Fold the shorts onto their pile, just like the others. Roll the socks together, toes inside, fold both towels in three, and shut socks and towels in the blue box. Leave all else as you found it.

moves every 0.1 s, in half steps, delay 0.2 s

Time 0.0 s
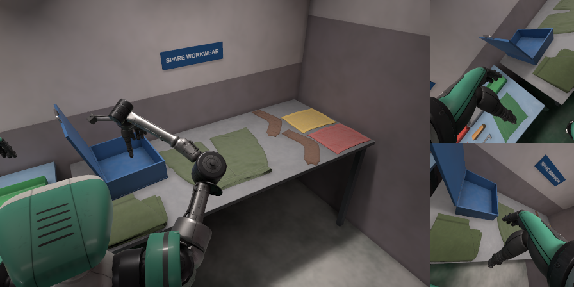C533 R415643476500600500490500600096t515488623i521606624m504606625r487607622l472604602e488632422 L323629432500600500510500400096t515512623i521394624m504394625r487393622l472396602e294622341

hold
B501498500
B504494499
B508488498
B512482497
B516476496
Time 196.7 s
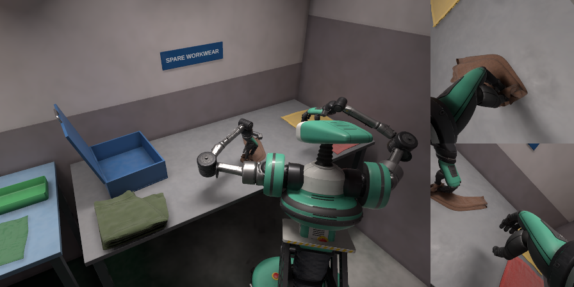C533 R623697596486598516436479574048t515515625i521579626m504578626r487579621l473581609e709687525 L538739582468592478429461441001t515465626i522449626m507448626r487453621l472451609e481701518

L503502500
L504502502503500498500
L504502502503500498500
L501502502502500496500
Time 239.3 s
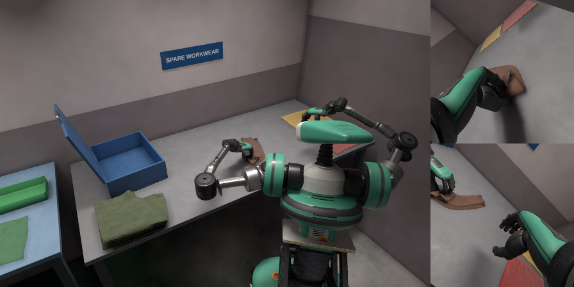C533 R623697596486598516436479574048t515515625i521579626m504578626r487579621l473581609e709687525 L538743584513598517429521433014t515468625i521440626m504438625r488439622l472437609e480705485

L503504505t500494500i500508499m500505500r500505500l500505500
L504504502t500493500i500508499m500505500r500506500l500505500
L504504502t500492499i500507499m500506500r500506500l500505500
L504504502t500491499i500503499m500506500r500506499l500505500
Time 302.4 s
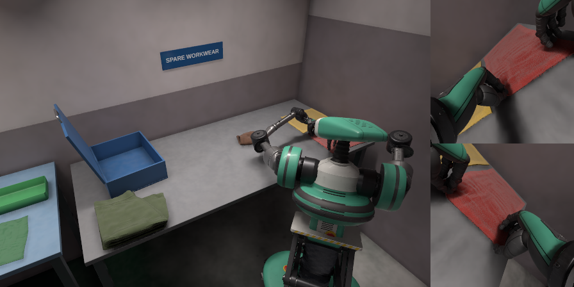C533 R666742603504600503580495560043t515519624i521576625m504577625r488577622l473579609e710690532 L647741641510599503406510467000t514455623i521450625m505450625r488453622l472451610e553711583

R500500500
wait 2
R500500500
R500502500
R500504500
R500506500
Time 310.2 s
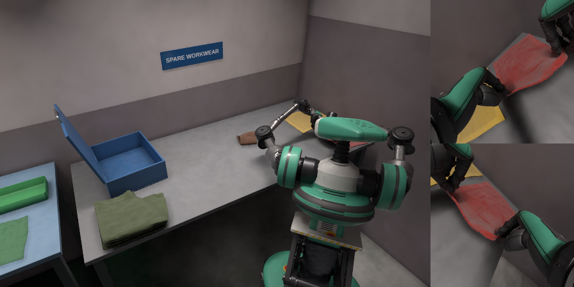C533 R669727605508600506579490560000t516539624i522553626m505552624r487547622l473548609e709683531 L650726642510599503406510468000t514455623i521450625m505450625r488453622l472451610e561705585

hold
hold
hold
R502484499500500497500 L500484500
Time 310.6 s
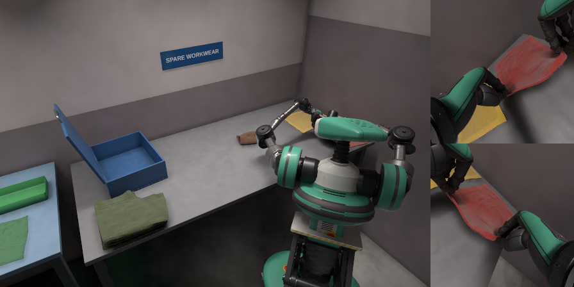C533 R669726605508600506579490560000t516539624i522553626m505552624r487547622l473548609e709682531 L651725643510599503406510468000t514455623i521450625m505450625r488453622l472451610e561705585

R504468499502500496500 L502468503500500497500
R507448500504500495500 L505450504502500496500
R510438500504500495500e492454486 L508442504502500496500e513470501
R513426501504500495500e488446484 L512430506503500493500
R514420502505500494500 L513424505501500492500
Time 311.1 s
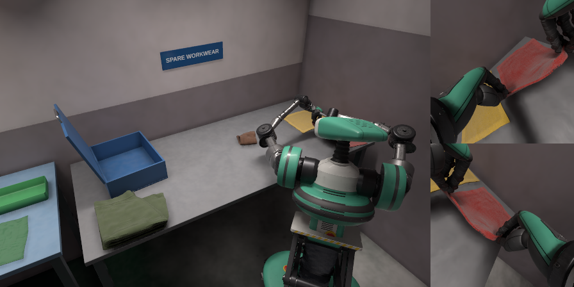C533 R670719605510599508579487560000t516539624i522553626m505552624r487547622l473548609e709677529 L651718643512599504406512468000t514455623i521450625m505450625r488453622l472451610e563701585

R517420503505498494500 L516422506501498492500
R520422508505496494500 L516424506503496493500
R528422512505490494500 L515422504504490492500
R534424513505484494500 L513422501504484492500
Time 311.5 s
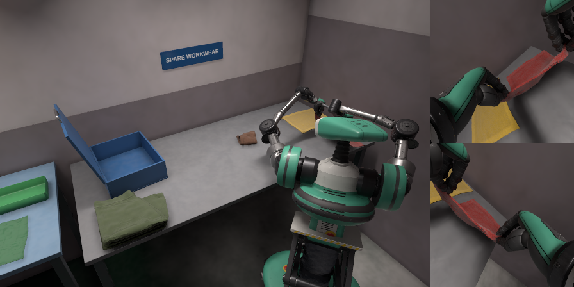C533 R673703606515598511578482560000t516539624i522553626m505552624r487547622l473548609e707669526 L654703645517598505407517468000t514455623i521450625m505450625r488453622l472451610e568694585

R539426514507478493500 L512424499504478492500
R543426516507474493500 L510426497504474492500
R544432517507474493500 L511430495506472491500
R543434519507474495500 L513436493504472492500e501464492
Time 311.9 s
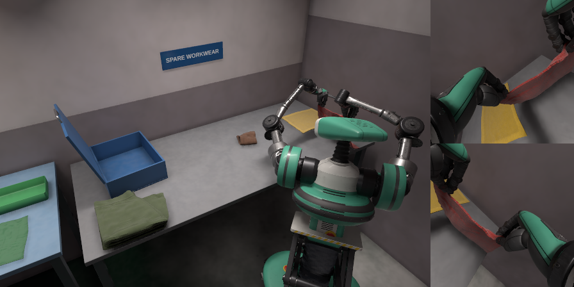C533 R682686610518597517567475570000t516539624i522553626m505552624r487547622l473548609e711665521 L657686645521597511414524455000t514455623i521450625m505450625r488453622l472451610e571688584

R541440520507474495500 L511440492505474494500
R541442520507472495500 L511442492505474494500
R541446520507474495500 L513446491505474494500
R540448521508474497500 L513448491505472494500
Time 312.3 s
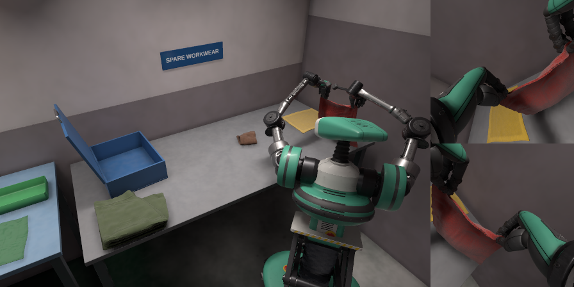C533 R689675614518596524555471578000t516539624i522553626m505552624r487547622l473548609e715664516 L660675644523596517423529443000t513455623i521450625m505450625r488453622l472451610e571681582

R538450522508472497500t503532484 L512450489507472495500
R541454523506472498500 L512452486505472497500
R537458520506472498500 L512458486505472497500
R531466520506476498500i497479490 L512464486505474497500
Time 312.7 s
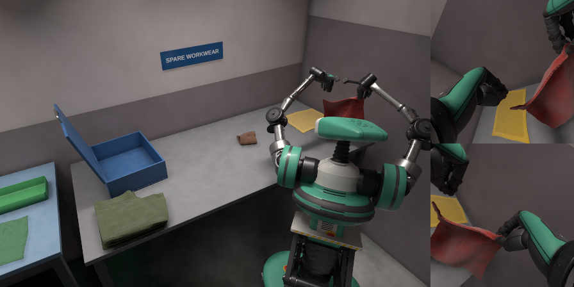C533 R697664618515594531538466586000t516540624i522554627m505552624r487547622l473548609e718665514 L662665643523594525437534430000t514454623i521450626m505450625r488453622l472451610e575675580

R524474517506480498500 L509474489503478498500t505478489i499515493m499507496r500496500l501496500
R519482513504484499500 L509480491502484499500
R510488507 L504488495502492499500t505478489
R504496502 Lt505481491i501514494m501505497e500494497
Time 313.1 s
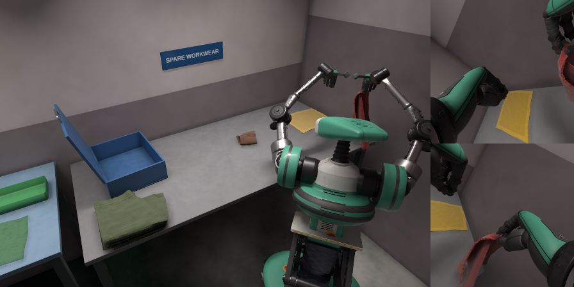C533 R704658623510593536522463590000t516540624i522554627m505552624r487547622l473548609e719666515 L664658641519593531451537421000t512454623i519448626m504450625r488450622l473448610e579670578

Lt504489494i502510496m501503498
Lt503496497i503506498m500501499
Lt502502500i502502500m499500501
Lt501502500
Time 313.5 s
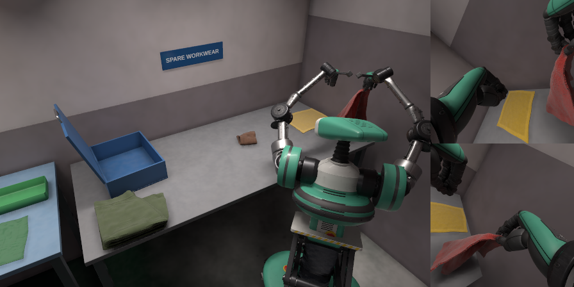C533 R704658623509593536521462590000t516540624i522554627m505552624r487547622l473548609e719666515 L665657640519593532452537421000t513454622i521449626m504450625r488449622l473447610e579670578

R499498498 Li500501500
hold
L500500500m501500499
R499498498500498500500
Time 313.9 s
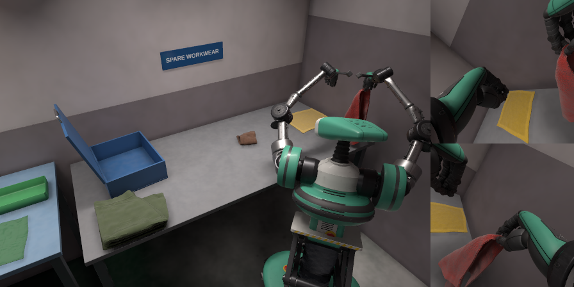C533 R704657623510593537521462590000t516540624i522554627m505552624r487547622l473548609e719666515 L665657640519593532452537421000t514458623i522449626m503450626r488449622l473447610e579670578

Lt501498500
hold
Li499501500m500501500
hold
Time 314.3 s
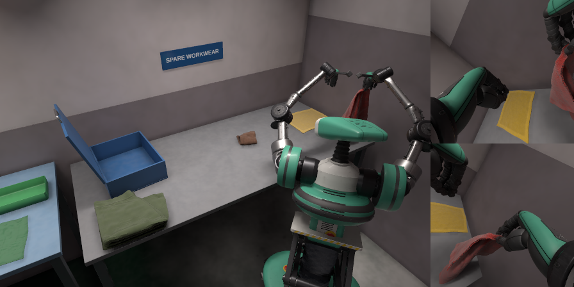C533 R704657623509593537521462590000t516540624i522554627m505552624r487547622l473548609e719666515 L665657640519593532452537421000t514458623i522449626m504449625r488449622l473447610e579670578

Li499502499
hold
hold
hold
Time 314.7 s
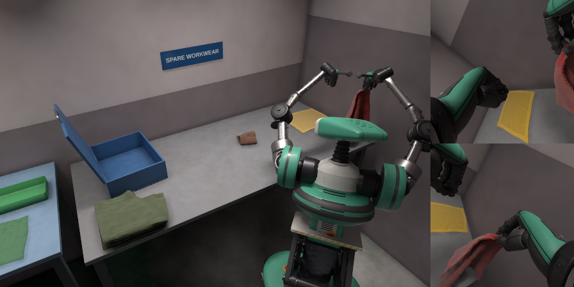C533 R704657623509593537521462590000t516540624i522554627m505552624r487547622l473548609e719666515 L665657640519593532452537421000t514457623i522449626m504450626r488449622l473447610e579670578

hold
hold
hold
hold
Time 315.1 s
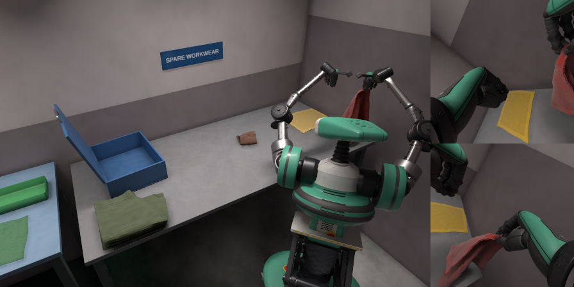C533 R704657623509593537521462590000t516540624i522554627m505552624r487547622l473548609e719666515 L665657640519593532452537421000t514457623i522449626m504450626r488449622l473447610e579670578

hold
hold
hold
hold
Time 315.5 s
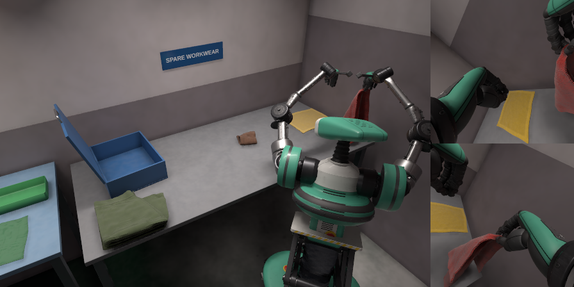C533 R704657623509593537521462590000t516540624i522554627m505552624r487547622l473548609e719666515 L665657640519593532452537421000t514457623i522449626m504450626r488449622l473447610e579670578

hold
hold
hold
hold
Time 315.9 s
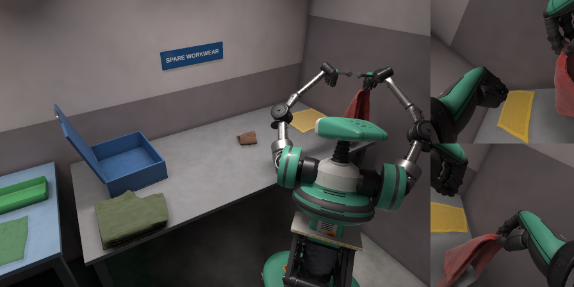C533 R704657623509593537521462590000t516540624i522554627m505552624r487547622l473548609e719666515 L665657640519593532452537421000t514457623i522449626m504450626r488449622l473447610e579670578

hold
hold
hold
hold
